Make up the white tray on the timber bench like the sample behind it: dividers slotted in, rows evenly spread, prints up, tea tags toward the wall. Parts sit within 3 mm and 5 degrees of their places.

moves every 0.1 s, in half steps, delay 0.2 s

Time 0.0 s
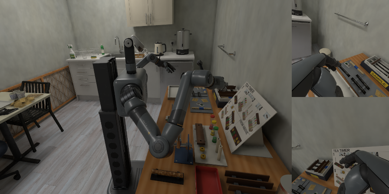C523 R589583466502556583600503496096t517487622i529606624m506607625r482607621e512625392 L555603621557568454447488416096t517513622i529394624m506393625r482393621e442618608

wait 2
Lr501511502
Lr504542495
Lr505563468
Lr504551450
Lr501523457
hold
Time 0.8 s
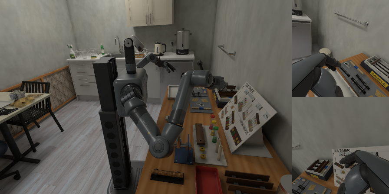C523 R589583466502556583600503496096t517487622i529606624m506607625r482607621e512625392 L555603621557568454447488416096t517513622i529394624m506393625r487460582e442618608

Lr500501493
Lr500499495
L500494500t500494502i499506501m500506500r500499496
L500488500t500489502i499511501m500512500
L500488500t500488501i499512501m500512500
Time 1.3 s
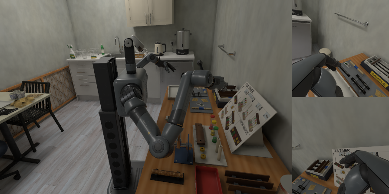C523 R589583466502556583600503496096t517487622i529606624m506607625r482607621e512625392 L555603621557568454447488416096t517512622i529396624m506394625r487460567e442618608

Lt500488500i499512500m500512500
Lt500490500i499511500m500512500
Lt500488500i499511500m500512500
Lt500487500i499511500m500512500
Lt500489500i499512500m500512500
